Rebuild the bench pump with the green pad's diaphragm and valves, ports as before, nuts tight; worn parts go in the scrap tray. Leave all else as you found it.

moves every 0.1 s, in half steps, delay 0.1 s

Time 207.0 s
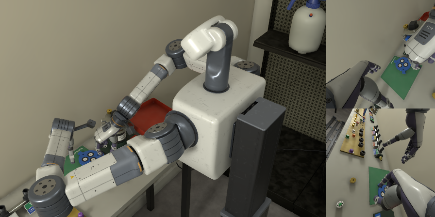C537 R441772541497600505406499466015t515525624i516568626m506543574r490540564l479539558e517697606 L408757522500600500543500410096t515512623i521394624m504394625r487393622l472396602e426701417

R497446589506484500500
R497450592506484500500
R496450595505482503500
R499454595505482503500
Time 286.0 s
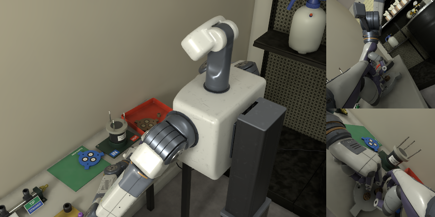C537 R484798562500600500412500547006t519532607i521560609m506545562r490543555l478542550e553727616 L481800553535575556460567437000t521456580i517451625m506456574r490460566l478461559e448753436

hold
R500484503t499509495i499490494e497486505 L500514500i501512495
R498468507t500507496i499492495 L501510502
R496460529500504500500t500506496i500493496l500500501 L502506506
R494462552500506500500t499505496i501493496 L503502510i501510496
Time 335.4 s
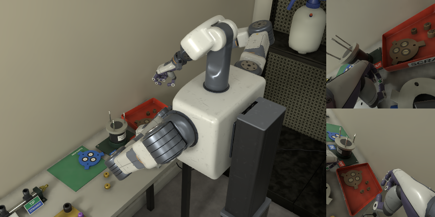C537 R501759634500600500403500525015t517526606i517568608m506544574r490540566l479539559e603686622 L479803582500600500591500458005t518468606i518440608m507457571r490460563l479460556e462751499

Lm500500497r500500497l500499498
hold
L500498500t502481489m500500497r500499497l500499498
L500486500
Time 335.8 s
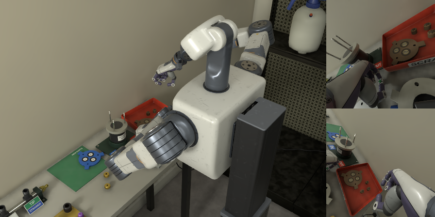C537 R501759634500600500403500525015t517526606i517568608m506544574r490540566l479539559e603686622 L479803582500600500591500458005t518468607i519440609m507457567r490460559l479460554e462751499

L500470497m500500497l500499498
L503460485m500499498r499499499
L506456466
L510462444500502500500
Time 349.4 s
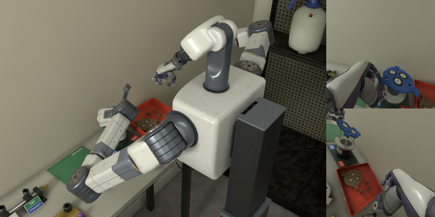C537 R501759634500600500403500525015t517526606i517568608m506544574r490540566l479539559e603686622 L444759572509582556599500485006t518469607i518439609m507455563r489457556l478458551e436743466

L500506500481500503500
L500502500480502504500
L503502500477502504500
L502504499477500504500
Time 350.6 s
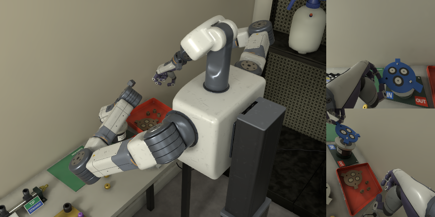C537 R501759634500600500403500525015t517526606i517568608m506544574r490540566l479539559e603686622 L444763571504597522599500484006t518469607i518439609m507455563r489457556l478458551e435737482

hold
hold
hold
L500508500
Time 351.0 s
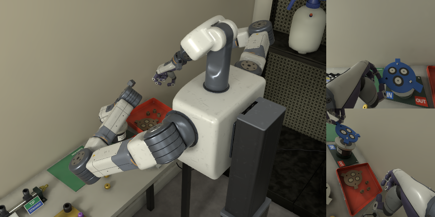C537 R501759634500600500403500525015t517526606i517568608m506544574r490540566l479539559e603686622 L444763571504597522599500484006t518469607i518439609m507455563r489457556l478458551e435737482

L499514498
L499516498
L500514500
L500510500
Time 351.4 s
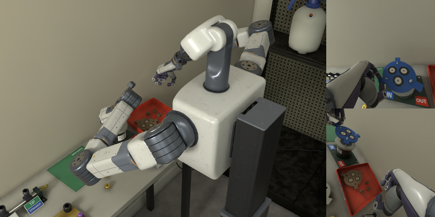C537 R501759634500600500403500525015t517526606i517568608m506544574r490540566l479539559e603686622 L444765571504597522599500484006t518469607i518439609m507455563r489457556l478458551e436738481

hold
hold
hold
hold
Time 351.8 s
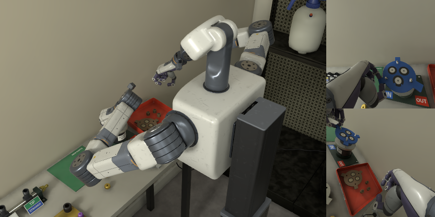C537 R501759634500600500403500525015t517526606i517568608m506544574r490540566l479539559e603686622 L444767571504597522599500484006t518469607i518439609m507455563r489457556l478458551e436738481

hold
hold
L499504498
L499508498
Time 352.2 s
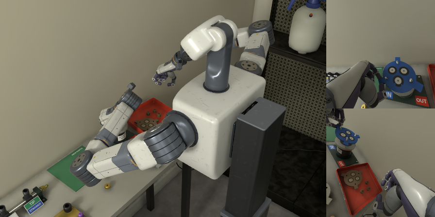C537 R501759634500600500403500525015t517526606i517568608m506544574r490540566l479539559e603686622 L444767571504597522599500484006t518469607i518439609m507455563r489457556l478458551e436738481

L499510498
L500510500
L500510500
L500510500
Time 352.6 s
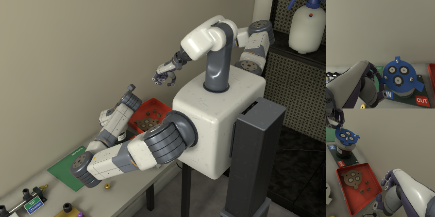C537 R501759634500600500403500525015t517526606i517568608m506544574r490540566l479539559e603686622 L444769570504597522599500484006t518469607i518439609m507455563r489457556l478458551e436739480

L500508500
L500508500
hold
hold
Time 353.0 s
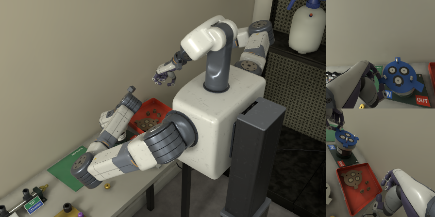C537 R501759634500600500403500525015t517526606i517568608m506544574r490540566l479539559e603686622 L444770570504597522599500484006t518469607i518439609m507455563r489457556l478458551e437740479

Lt500497498i502507496
hold
hold
hold
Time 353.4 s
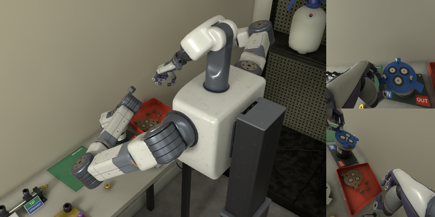C537 R501759634500600500403500525015t517526606i517568608m506544574r490540566l479539559e603686622 L444771570504597522599500484006t518469607i519439609m507455563r489457556l478458551e437740479

hold
hold
L500508500
L500518500
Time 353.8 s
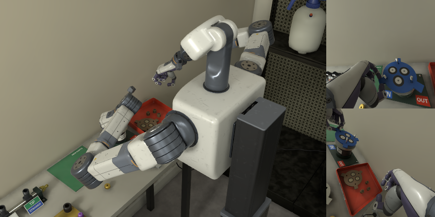C537 R501759634500600500403500525015t517526606i517568608m506544574r490540566l479539559e603686622 L444771570504597522599500484006t518469607i519439608m507455563r489457556l478458551e437740479

L502520499
L500516500
L500510500
hold
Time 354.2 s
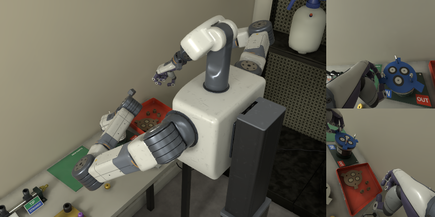C537 R501759634500600500403500525015t517526606i517568608m506544574r490540566l479539559e603686622 L444774570504597522599500484006t518469607i519439608m507455563r489457556l478458551e438741479

hold
hold
L500508500e497496500
L500516500
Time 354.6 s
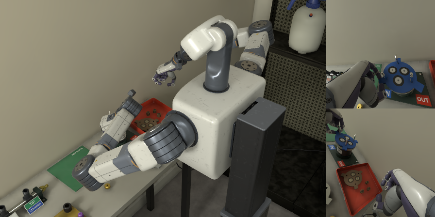C537 R501759634500600500403500525015t517526606i517568608m506544574r490540566l479539559e603686622 L444775570504597522599500484006t518469607i519439608m507455563r489457556l478458551e438742478

L500518500
L500514500
L500508500
hold
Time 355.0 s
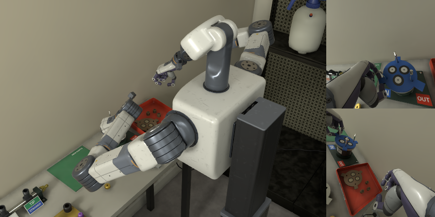C537 R501759634500600500403500525015t517526606i517568608m506544574r490540566l479539559e603686622 L444778570504597522599500484006t518469607i519439608m507455563r489457556l478458551e438742478

hold
hold
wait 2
Rt500499501i500501502m500500501
Rt500494509i499508511m499500512r500500504l501499501
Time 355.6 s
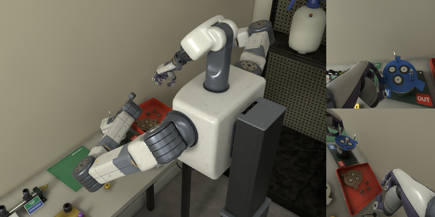C537 R501759634500600500403500525015t517526606i517568608m506544574r490540566l479539559e603686622 L444778570504597523599500484006t518469607i519439608m507455563r489457556l478458551e438742478

Rt500480517i500523517m498514535r499501525l502497513
Rt499469515i502530513m498537546r497526550l499509538
Rt500469507i504524505m499557536r495553550l493541546
Rt498481501i504511500m500548516r498563528l491565527
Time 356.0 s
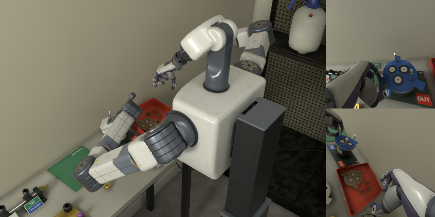C537 R501759634500600500403500525066t517501624i518597626m504567618r488551607l479540588e603686622 L444778570504597523599500484006t518469607i519439608m507455563r489457556l478458551e438742478

Rt498492499i502506499m500527502r500538506l492553505
Rm500510499r502519498l499525495
Rr501508498l501507497
Rt500499500r500505499l502504498
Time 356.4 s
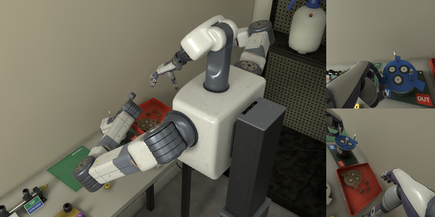C537 R501759634500600500403500525096t515488623i521605624m504605625r488604622l471601604e603686622 L444778570504597523599500484006t518469607i519439608m507455563r489457556l478458551e438742478

hold
hold
R499502496 Lt501497498
R495506478 Lt500499499i500503498
R490514454500498500500 L500500497t500501500i500499500
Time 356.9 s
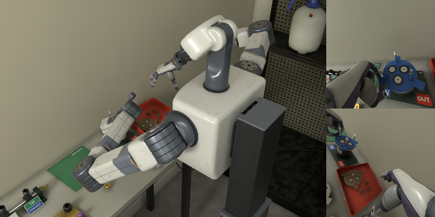C537 R501759634500600500403500525096t515487623i521606624m504606625r487607621l472603603e603686622 L444778570504597523599500484006t518469607i519439608m507455563r489457556l478458551e438742478

R483522428 L497496484t500503500i500498500
R479528407500498500500 L494492468t500505501i500496500
R477530396501498502500e461512512 L489488457500502500500t499508501i499491499m500501503r500502502l500501502
R476530394501498502500e452514512 L484486450497506500500t499505500i499493500m500501506r500501504l500501503
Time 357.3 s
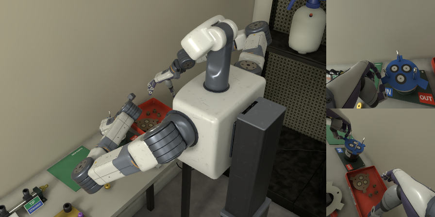C537 R497763620500600500403500524096t515488623i521606624m504606625r487607621l473603603e599688623 L444778567504597522599500484010t518472607i519437608m507455563r489457556l478458551e437742475

R477532396500498500500 L476482447496514501500t499502499i499496500r500502507l501503504
R476532397498498501500 L468478446496524501500m500500506l501501505
R477532396498498501500 L458476447493532501500m499500506r500500504e461456423
R477530396500496500500 L453476451491536502500r500500502l500500503e464448423
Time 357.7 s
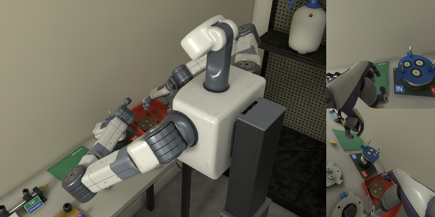C537 R492770597499600500403499523096t515488623i521606624m504606625r487607621l473603603e587693626 L439774556505598520597500474018t517476607i518430608m507456569r490459562l478461555e432738462

R477530396 L454478452493538504500r500500502e472448424
R477532399501498502500 L456476454493536504500m500500501l500500502
R478532400500498503500e408554484 L454478452493536504500r500500501
R478532403 L454476452494538505500r500501501l501500501
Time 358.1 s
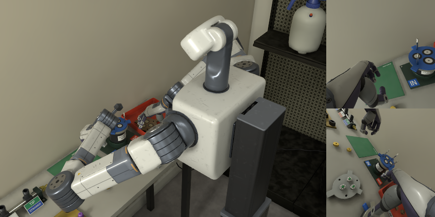C537 R487777575499600501402499521096t515488623i521606624m504606625r487607621l473603603e569703626 L429769545507599512586500449018t517476606i518430608m506456574r490459565l478461559e425727445

R483540418500498500500 L454478452494538505500
R488546437500498500500 L454476452494536505500
R493542467 L456478454494536505500
R497534487e488522489 L457478455494536508500
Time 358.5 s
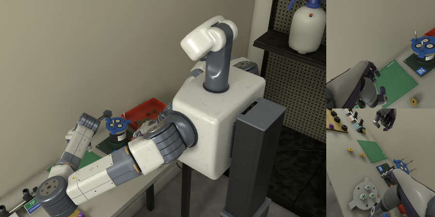C537 R483785557498600501402498519096t515488623i521606624m504606625r487607621l473603603e553715620 L419764534505600505569500427018t517476606i518430608m506456574r490460566l479461560e424716430

R500520497e495506497 L462480459495534507500
L466484463497528505500
L474488472498520504500
L484492482500514503500
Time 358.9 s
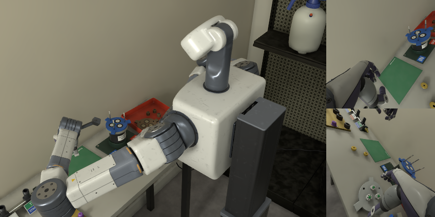C537 R483790555498600500402498519096t515488623i521606624m504606625r487607621l473603603e551718619 L410760525501600501549500413018t517476606i518430608m506456574r490460566l479461560e426708420

L494496492498508501500
hold
hold
hold
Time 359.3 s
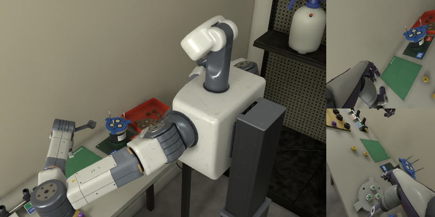C537 R483790555498600500402498519096t515488623i521606624m504606625r487607621l473603603e551718619 L408759523500600500543500409018t517476606i518430608m506456574r490460566l479461560e426706418

hold
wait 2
R500516500500498500500
R500534500
R502540499500498500500
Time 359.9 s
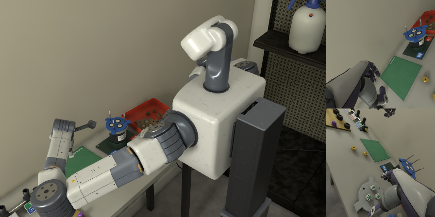C537 R483791555498600500402498519096t515488623i521606624m504606625r487607621l473603603e551719619 L408759523500600500543500410018t517476606i518430608m506456574r490460566l479461560e426706418

R500540500
R500534500
R502526499
R500514500
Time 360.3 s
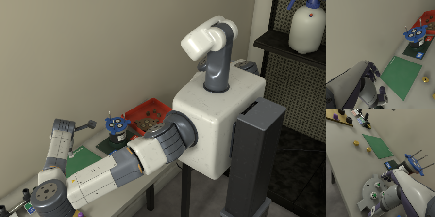C537 R483799555498600500402498518096t515488623i521606624m504606625r487607621l473603603e552724617 L408759523500600500543500410018t517476606i518430608m506456574r490460566l479461560e426706418

hold
hold
hold
Rt500507501i500491501m500495500r500490500l500496502
hold
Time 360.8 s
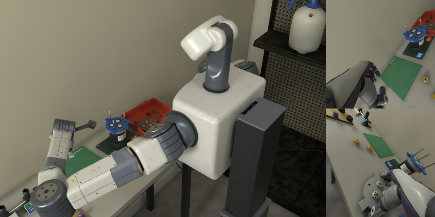C537 R483801555498600500402498518096t515488623i521605624m504606625r487606621l473603603e552725616 L408759523500600500543500410018t517476606i518430608m506456574r490460566l479461560e426706418

Rt500508501m500495500r500495500l500496502
Rt500502501i500500501m500495500r500498500l499499501
Rt500505502i500495501m500499500r500496500l499498501
Rt500514505i500488502m500497501
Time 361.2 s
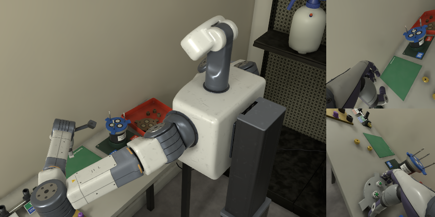C537 R483801555498600500402498518096t515490623i521601625m504600625r488598622l472596606e552725616 L408759523500600500543500410018t517476606i518430608m506456574r490460566l479461560e426706418

Rt500524505i500484502m500494501
Rt500528505i500484502m500493501
Ri499484502m500494500
R500502500i499483502m500493500
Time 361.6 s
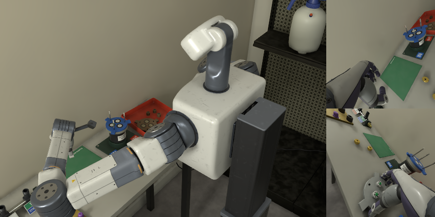C537 R483801555498600500402498518092t515493624i521599625m504600626r487594621l472595607e552724616 L408759523500600500543500410018t517476606i518430608m506456574r490460566l479461560e426706418

Rr500499500
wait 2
R500484500t501525503r500496500e497486505
R498464501e495476510
R492446506e496468514
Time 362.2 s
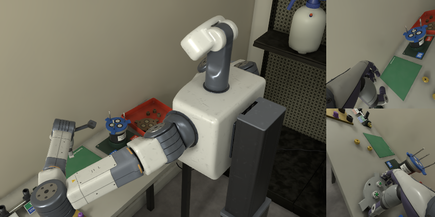C537 R483800555498600500402498518092t515493625i521599625m504600625r487594621l472595607e552724617 L408759523500600500543500410018t517476606i518430608m506456574r490460566l479461560e426706418

R486438512r500499500e494460515
R474426519e491448518
R467416526e491440518
R459410532500498500500e491430518
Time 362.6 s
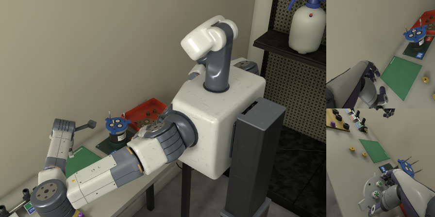C537 R480787558498600500402498518091t515493625i521599625m504600625r487593621l472595607e551715620 L408759523500600500543500410018t517476606i518430608m506456574r490460566l479461560e426706418

R454406536e496428517
R451408539e495428512
R450412543e492430506
R442420546
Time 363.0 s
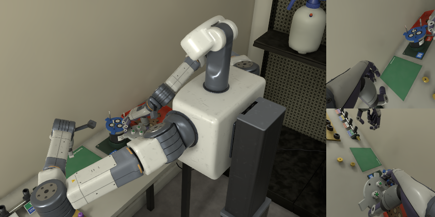C537 R471767565498600500402498517091t515493625i521599625m504600625r487593621l472595607e549700623 L408759523500600500543500410018t517476606i518430608m506456574r490460566l479461560e426706418

R433432554
R425452561
R425474561t500524503i499482502r501499501e476478494
R438500550e475490492
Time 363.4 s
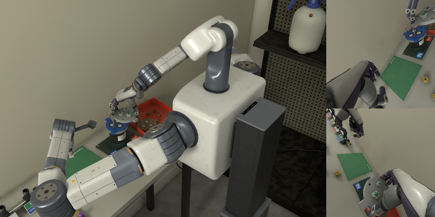C537 R457752577498600500401498517091t515493625i521599625m504600625r487593621l472595607e547689623 L408759523500600500543500410018t517476606i518430608m506456574r490460566l479461560e426707418

R456522538r501497501
R477532519
R494530505 L500500500
R500520500
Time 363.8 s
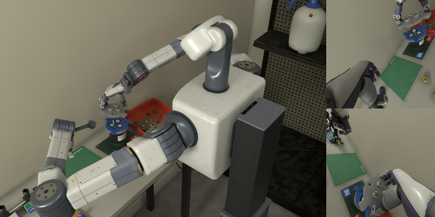C537 R447755585498600500401498517091t515493625i521599625m504599625r488593622l472595607e543690622 L408759523500600500543500410018t517476606i518430608m506456574r490460566l479461560e426706418

hold
hold
hold
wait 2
R502500499500498500500t499523503
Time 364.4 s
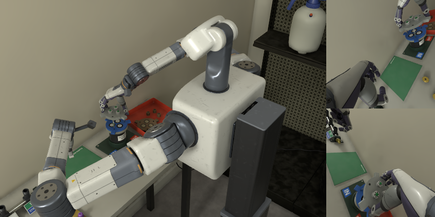C537 R447758585498600500402498517091t515493625i521599625m504599625r488593622l472595607e542691622 L408759523500600500543500410018t517476606i518430608m506456574r490460566l479461560e426706418

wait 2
R500498500
hold
R501500502
R501502502500502500500
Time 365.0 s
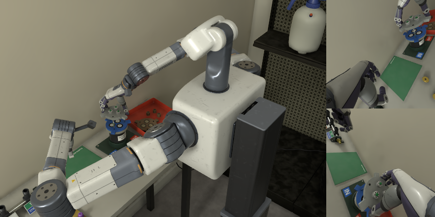C537 R447758585498600500401498516092t515493624i521599625m504599625r488593622l472595607e542691622 L408759523500600500543500410018t517476606i518430608m506456574r490460566l479461560e426706418

R500504500
R500506500t501523503
R500506500
R500506500
